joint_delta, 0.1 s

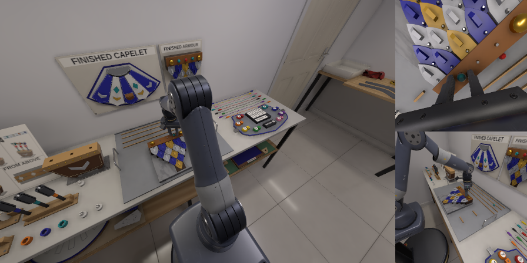R joints 3 42 76 0 62 27, 562 -21 87, -1 0 -100, 49 87 0, 29. Torso joints 468. Base. Camera 12 115 675, 61 -33 -72, -48 -88 0

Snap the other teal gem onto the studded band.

R507492477502530485500 B500500500
